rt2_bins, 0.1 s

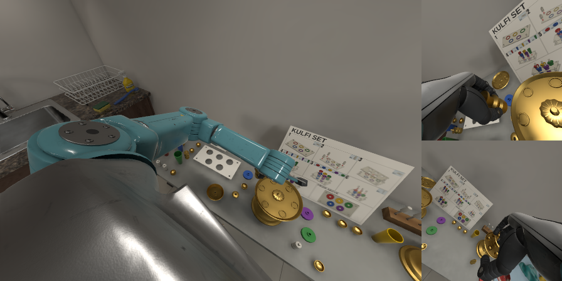R 406 -350 413, 0 0 -100, 98 20 0, 34, tips 15 13 110, 15 81 111, 6 43 75. L 423 144 198, -1 0 -100, -79 -61 0, 18, tips 17 -30 124, 24 -63 125, 6 -63 125. Base. Head 48 47. Camera 81 59 696, 46 50 -73, 74 -67 0

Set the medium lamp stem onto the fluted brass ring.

0 128 128 128 128 128 128 164 128 128 128 128 128 128 128 128 128 128 110 132 128 128 122 247 128 128 128 128 128 128 128 128 128 128 128 128 128 128
